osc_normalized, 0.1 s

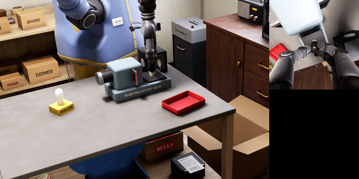R 631 -339 146, 0 0 -100, -64 77 0, 19, tips 0 -22 176, 15 19 177, -15 21 178. Camera 1771 -1643 824, -63 65 -43, 74 66 -8

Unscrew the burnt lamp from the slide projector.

[0.000, -0.004, 0.000, -0.008, -0.008, 0.290, 0.95, 0.000, 0.000, 0.000, 0.000, 0.000, 0.000, 0.000, 0.000, 0.000]
